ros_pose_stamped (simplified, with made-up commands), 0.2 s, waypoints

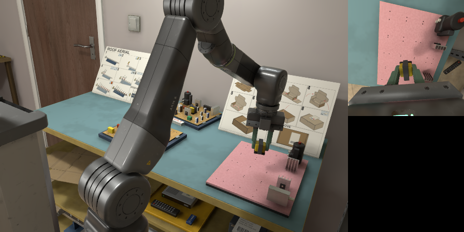R 556 -177 112, 0 -1 -100, 28 -96 1, 32. Base. Camera -286 -362 568, 77 49 -41, 54 -84 3
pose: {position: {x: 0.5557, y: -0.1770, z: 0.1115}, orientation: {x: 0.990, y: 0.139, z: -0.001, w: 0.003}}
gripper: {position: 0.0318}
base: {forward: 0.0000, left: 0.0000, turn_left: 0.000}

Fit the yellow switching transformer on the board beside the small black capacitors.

pose: {position: {x: 0.5518, y: -0.1215, z: 0.1121}, orientation: {x: 0.978, y: 0.208, z: -0.001, w: -0.002}}
gripper: {position: 0.0248}
